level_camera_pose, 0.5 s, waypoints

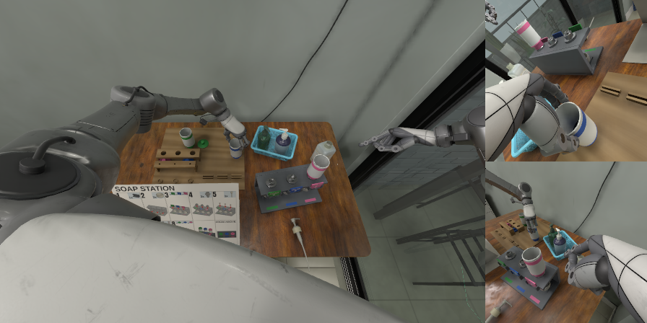R 451 546 355, -48 82 -32, -43 10 90, 0, tips 27 85 103, 30 114 134, 5 43 70, -11 40 63. L -34 738 551, 0 100 0, -87 0 49, 49, tips 13 -18 134, 26 -84 135, 6 -83 135, -11 -43 68. Base. Head 22 58. Camera 846, 0 85 53, 100 0 0
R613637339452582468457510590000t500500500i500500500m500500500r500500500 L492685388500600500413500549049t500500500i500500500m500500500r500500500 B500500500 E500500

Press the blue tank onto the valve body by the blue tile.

Rt500500499i500504498r500500501 L505670376500600500415500552034t502470493i499517497m501516496r500499494
